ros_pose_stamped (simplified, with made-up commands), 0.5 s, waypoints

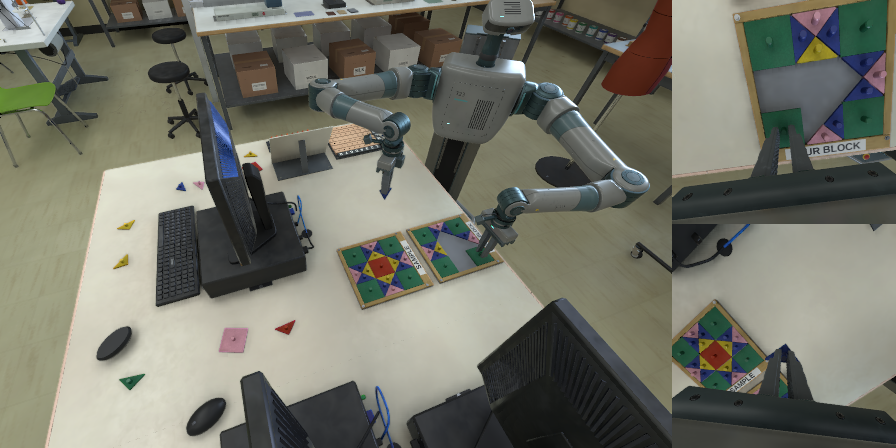R 540 -228 178, 0 0 -100, -99 14 0, 11. L 585 168 34, 0 1 -100, -77 -64 -1, 17. Base. Camera 1389 -112 959, -61 -22 -76, -35 94 0
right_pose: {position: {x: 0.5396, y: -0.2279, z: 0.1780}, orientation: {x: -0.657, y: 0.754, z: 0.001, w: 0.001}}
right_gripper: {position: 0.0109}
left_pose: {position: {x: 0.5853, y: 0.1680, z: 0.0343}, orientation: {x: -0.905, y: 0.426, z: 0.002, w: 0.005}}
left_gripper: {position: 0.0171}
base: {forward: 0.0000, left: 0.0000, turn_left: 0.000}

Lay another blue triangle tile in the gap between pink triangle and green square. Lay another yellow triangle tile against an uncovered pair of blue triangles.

right_pose: {position: {x: 0.5428, y: -0.0973, z: 0.1769}, orientation: {x: -0.570, y: 0.822, z: 0.001, w: 0.002}}
right_gripper: {position: 0.0069}
left_pose: {position: {x: 0.5258, y: 0.2366, z: 0.0888}, orientation: {x: -0.907, y: 0.422, z: 0.002, w: 0.005}}
left_gripper: {position: 0.0261}
